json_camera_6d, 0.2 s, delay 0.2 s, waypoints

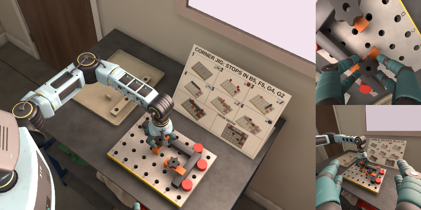R 9 288 868, 16 -70 69, 99 15 -8, 112, tips 19 -66 131, 19 66 131, -19 66 131, -19 -66 131. L 8 133 1263, 0 59 81, -98 14 -11, 32, tips 21 23 130, 19 -25 131, -19 -23 131, -19 24 131. Base. Camera 1192, 0 -59 -81
{"right": {"position": [0.009, 0.288, 0.868], "rotation": [0.048, -0.696, -0.717, 0.986, 0.147, -0.076], "gripper": 0.112, "thumb": [0.019, -0.066, 0.131], "index": [0.019, 0.066, 0.131], "middle": [-0.019, 0.066, 0.131], "ring": [-0.019, -0.066, 0.131]}, "left": {"position": [0.008, 0.133, 1.263], "rotation": [0.178, 0.796, -0.578, -0.984, 0.141, -0.109], "gripper": 0.032, "thumb": [0.021, 0.023, 0.130], "index": [0.019, -0.025, 0.131], "middle": [-0.019, -0.023, 0.131], "ring": [-0.019, 0.024, 0.131]}, "base": [0.000, 0.000, 0.000]}

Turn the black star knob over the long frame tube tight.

{"right": {"position": [0.009, 0.288, 0.868], "rotation": [0.048, -0.695, -0.717, 0.986, 0.147, -0.077], "gripper": 0.112, "thumb": [0.019, -0.066, 0.131], "index": [0.019, 0.066, 0.131], "middle": [-0.019, 0.066, 0.131], "ring": [-0.019, -0.066, 0.131]}, "left": {"position": [-0.001, 0.094, 1.242], "rotation": [0.266, 0.787, -0.556, -0.964, 0.229, -0.137], "gripper": 0.043, "thumb": [0.019, 0.030, 0.131], "index": [0.019, -0.031, 0.131], "middle": [-0.019, -0.029, 0.131], "ring": [-0.019, 0.030, 0.131]}, "base": [0.000, 0.000, 0.000]}
